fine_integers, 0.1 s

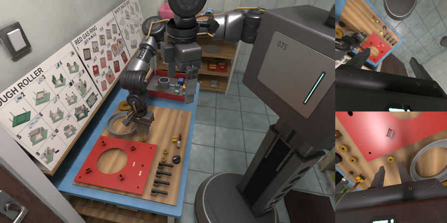R 531 -281 81, -1 0 -100, 76 -65 0, 36. L 455 -47 487, 0 0 -100, 0 100 0, 110. Base. Camera 621 331 779, -24 -69 -69, -94 33 0
53111,-28080,8081,-28536,-13135,126,3638,45486,-4690,48679,7,-31412,-15,11000,0,0,0

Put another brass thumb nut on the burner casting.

53393,-27647,6077,-28165,-13890,-50,3639,45474,-4727,48674,6,-31410,-11,11000,-4,-5,3
